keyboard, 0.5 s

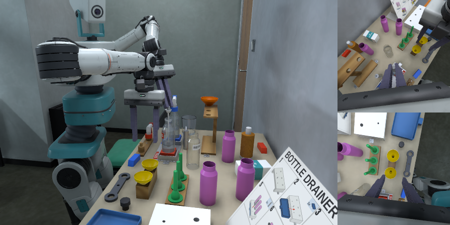R -83 319 766, -1 100 -7, -98 0 18, 62. L -4 248 946, 26 88 -38, -82 0 -57, 11. Base. Camera 483, 0 28 96, 100 1 0

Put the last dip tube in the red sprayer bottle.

L> a1 f32 x3
